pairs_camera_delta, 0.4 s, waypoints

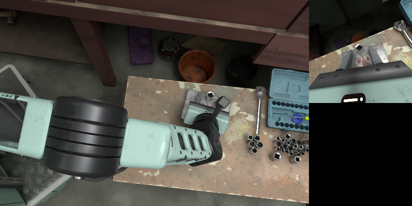R 162 -11 840, 23 -52 82, 95 29 -8, 47. Camera 845, 1 -28 -96

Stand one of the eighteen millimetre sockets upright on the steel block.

position x=-16 y=+24 z=-54 rotation rx=+0.0 ry=-0.3 rz=-0.9
